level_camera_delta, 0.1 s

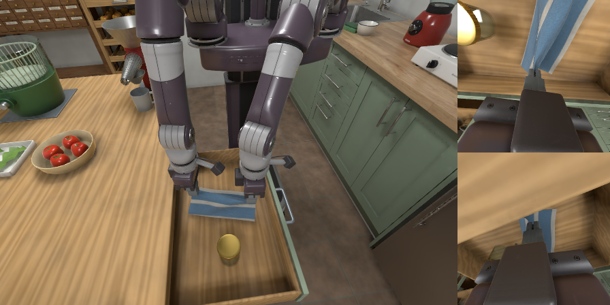R -124 523 347, 0 100 1, 9 -1 100, 2. L 44 521 317, -1 100 -1, -1 1 100, 2. Camera 1381, -3 72 69, 100 4 0

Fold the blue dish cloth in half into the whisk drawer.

R505520522503502500498 L505520519501501499498
